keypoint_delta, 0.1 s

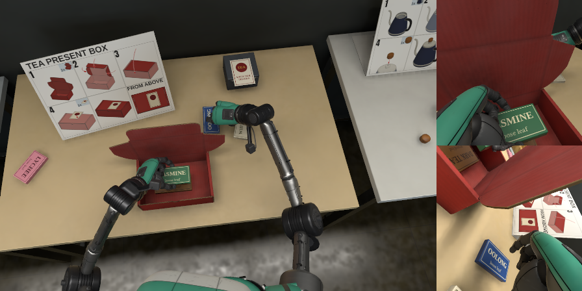R 8 1023 535, -3 90 43, -100 -6 5, 51, tips 15 2 124, 15 92 125, 6 43 74, -10 40 66, -21 39 59. L -150 990 323, 55 83 6, 13 -1 -99, 35, tips 14 -12 124, 16 -79 125, 6 -45 63, -10 -43 56, -22 -41 51. Base. Camera 1898, 0 92 39, 100 0 0

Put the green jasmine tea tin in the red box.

R470513520502488521502496508t500500500i500499500m500500500r500500499l500500500 L503500501498500514502500484t503479497i502521496m500500500r500500500l500500501
